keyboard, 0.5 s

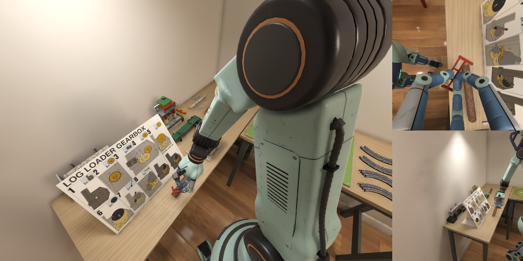R -54 591 233, -34 89 -31, -38 17 91, 4, tips 0 -17 146, 5 3 146, -7 3 146. Base. Camera 719, 0 74 67, 100 0 0

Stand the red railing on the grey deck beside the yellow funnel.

> d36 r8 w35 k13 e15 j6 x4
